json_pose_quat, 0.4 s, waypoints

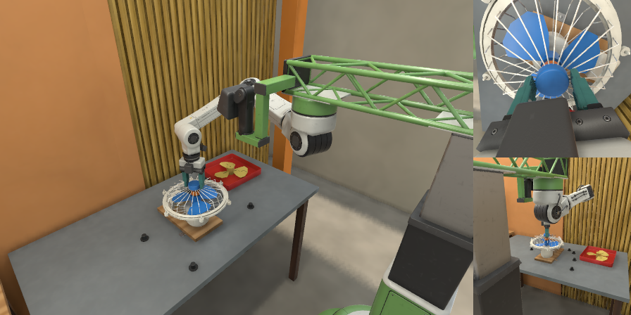R 721 213 222, 0 0 -100, 86 51 0, 59. Base. Camera -92 765 873, 62 -62 -48, -71 -71 -1
{"arm": {"position": [0.721, 0.213, 0.222], "rotation": [0.002, -0.497, -0.868, -0.001], "gripper": 0.059}, "base": [0.000, 0.000, 0.000]}

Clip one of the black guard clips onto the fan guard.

{"arm": {"position": [0.721, 0.213, 0.229], "gripper": 0.068}}
